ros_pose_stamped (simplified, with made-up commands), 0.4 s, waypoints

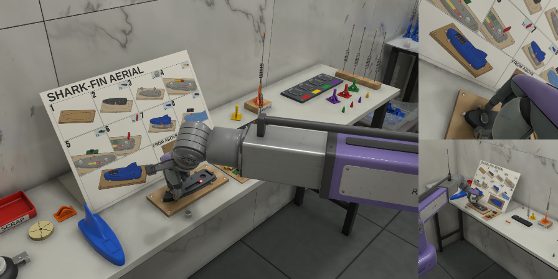R 703 224 32, 0 0 -100, 91 -41 0, 13, tips 15 24 122, 15 71 123, 7 35 82, -8 30 76, -18 31 68. Base. Camera 161 682 629, 57 -62 -54, -73 -68 0
pose: {position: {x: 0.7032, y: 0.2241, z: 0.0319}, orientation: {x: 0.839, y: 0.544, z: 0.000, w: 0.001}}
gripper: {position: 0.0133}
thumb: {thumb_x: 0.0148, thumb_y: 0.0243, thumb_z: 0.1220}
index: {index_x: 0.0151, index_y: 0.0706, index_z: 0.1229}
middle: {middle_x: 0.0067, middle_y: 0.0346, middle_z: 0.0820}
ring: {ring_x: -0.0083, ring_y: 0.0302, ring_z: 0.0759}
little: {little_x: -0.0180, little_y: 0.0310, little_z: 0.0679}
base: {forward: 0.0000, left: 0.0000, turn_left: 0.000}

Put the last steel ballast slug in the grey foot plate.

pose: {position: {x: 0.7031, y: 0.2243, z: 0.0349}, orientation: {x: 0.839, y: 0.544, z: 0.000, w: 0.001}}
gripper: {position: 0.0137}
thumb: {thumb_x: 0.0147, thumb_y: 0.0245, thumb_z: 0.1220}
index: {index_x: 0.0146, index_y: 0.0707, index_z: 0.1232}
middle: {middle_x: 0.0057, middle_y: 0.0363, middle_z: 0.0872}
ring: {ring_x: -0.0085, ring_y: 0.0308, ring_z: 0.0768}
little: {little_x: -0.0180, little_y: 0.0317, little_z: 0.0704}
base: {forward: 0.0000, left: -0.0001, turn_left: 0.000}
